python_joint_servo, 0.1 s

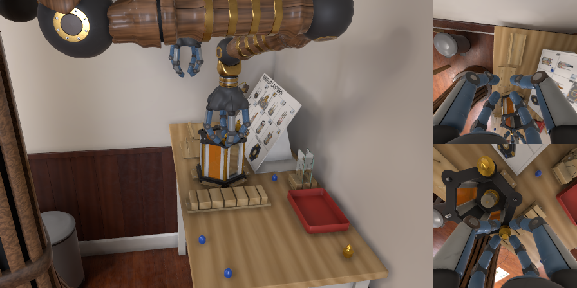R joints 30 94 -111 113 85 -69 -160, 576 -52 183, 0 -1 -100, -45 -90 1, 35, tips 0 -27 179, 27 0 179, 0 28 178, -28 0 179. L joints 59 93 -95 103 92 -83 -112, 678 347 300, 0 -1 -100, 92 40 0, 39, tips 0 29 179, 29 0 179, 0 -29 179, -29 0 178. Torso joints 408. Camera -122 -893 694, 55 71 -44, 80 -60 3
right.servo_j([0.515, 1.637, -1.943, 1.975, 1.480, -1.211, -2.787])
right.gripper.move(0.035)
right.move_thumb(0.000, -0.027, 0.179)
right.move_index(0.027, 0.000, 0.179)
right.move_middle(0.000, 0.028, 0.178)
right.move_ring(-0.028, 0.000, 0.179)
left.servo_j([1.029, 1.631, -1.665, 1.801, 1.606, -1.456, -1.963])
left.gripper.move(0.039)
left.move_thumb(0.000, 0.029, 0.179)
left.move_index(0.029, 0.000, 0.179)
left.move_middle(0.000, -0.029, 0.179)
left.move_ring(-0.029, 0.000, 0.178)
torso.move(0.408)

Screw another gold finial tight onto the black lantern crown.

right.servo_j([0.518, 1.635, -1.943, 1.978, 1.471, -1.207, -2.765])
right.gripper.move(0.030)
right.move_thumb(0.000, -0.022, 0.179)
right.move_index(0.023, 0.000, 0.179)
right.move_middle(0.000, 0.024, 0.178)
right.move_ring(-0.023, 0.000, 0.179)
left.move_thumb(0.000, 0.030, 0.178)
left.move_index(0.030, -0.001, 0.178)
left.move_middle(-0.001, -0.029, 0.178)
left.move_ring(-0.030, 0.000, 0.178)
